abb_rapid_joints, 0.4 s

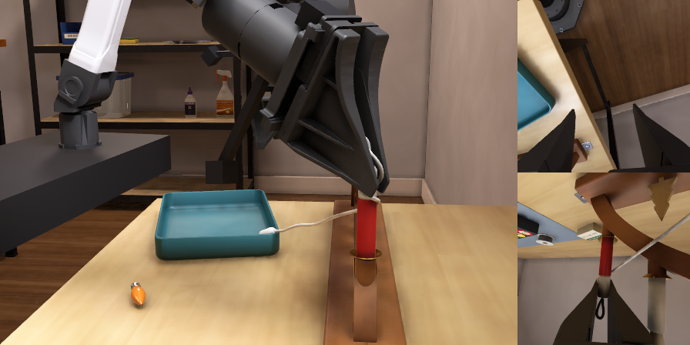R joints 25 37 82 12 131 29, 609 -148 137, 80 -35 -49, 40 92 0, 13. L joints 1 22 98 57 91 -2, 393 299 87, 6 2 -100, 5 100 2, 75. Camera 675 -632 257, -30 93 -23, 95 30 -1
T_ROB_R: MoveAbsJ [25.2,36.7,81.9,11.8,131.1,29.4], vmax, fine, tool0;
T_ROB_R: g_MoveTo 12.9;
T_ROB_L: MoveAbsJ [1.1,22.4,97.7,56.7,91.2,-2.0], vmax, fine, tool0;
T_ROB_L: g_MoveTo 75.0;

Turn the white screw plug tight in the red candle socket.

T_ROB_R: MoveAbsJ [25.6,36.7,81.7,12.9,131.1,29.9], vmax, fine, tool0;
T_ROB_R: g_MoveTo 26.7;
